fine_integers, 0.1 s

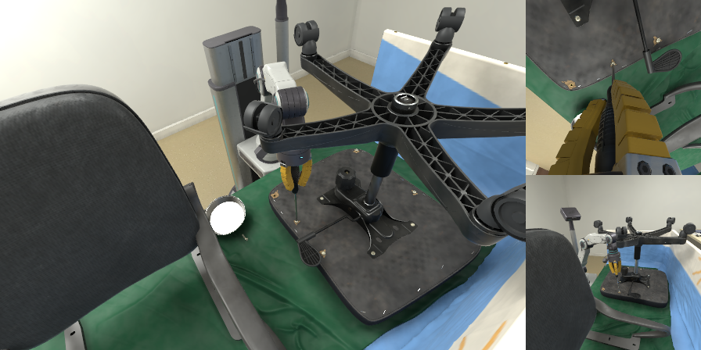R 469 -192 986, 13 -6 -99, 96 -23 14, 16. Camera 837 -494 1549, -59 33 -74, 56 82 -9
46915,-19165,98565,23664,18686,947,1637

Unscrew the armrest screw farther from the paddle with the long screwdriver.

47238,-19170,96723,19333,23160,563,356
